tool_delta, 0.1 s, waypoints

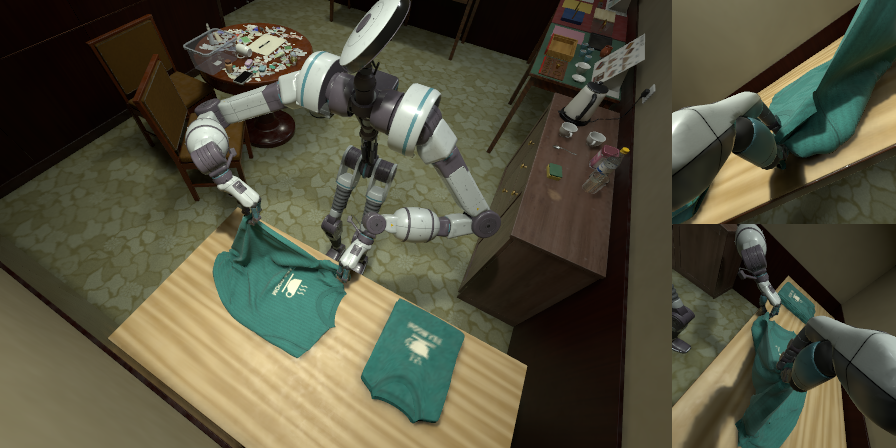R -274 938 668, -6 99 -8, 86 1 -51, 0, tips 15 58 150, 30 71 156, 5 76 157. L 87 1175 549, -16 96 -23, 47 28 84, 0, tips 18 -55 151, 30 -67 154, 4 -67 154. Base. Camera 2012, 4 83 56, 100 -5 0

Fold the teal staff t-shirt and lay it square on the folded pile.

R505505505500500500501t510528486i499471486m501479490 L496502497507502509500t508469485i499524488m502513494 B500500500
